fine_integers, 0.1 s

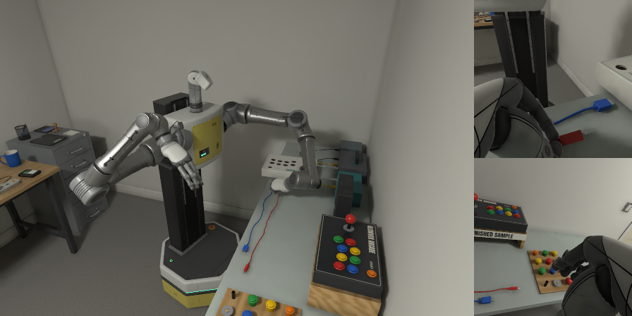R 381 -382 333, 18 18 -97, 94 -33 11, 104, tips 9 -10 133, 25 112 135, 7 113 135, -11 113 131. L 483 140 30, -14 53 -84, 97 26 0, 0, tips 18 -41 122, 20 -58 123, 7 -47 69, -11 -46 61. Base. Camera 1080 -1024 904, -53 71 -47, 80 60 -1
38130,-38156,33321,-25002,-17963,-3910,10370,876,-999,13307,2488,11226,13492,650,11268,13534,-1137,11309,13134,48314,14005,2952,-16102,-20956,-4740,0,1809,-4093,12200,1966,-5804,12324,699,-4694,6930,-1081,-4551,6070,0,0,0

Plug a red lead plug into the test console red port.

38119,-38153,33312,-25010,-17971,-3903,10370,877,-993,13309,2491,11221,13493,655,11266,13535,-1140,11305,13136,49123,16547,6094,-17148,-19848,-4929,21,1815,-4467,12077,2007,-5389,12149,698,-4792,6887,-1081,-4627,6125,23,9,-5
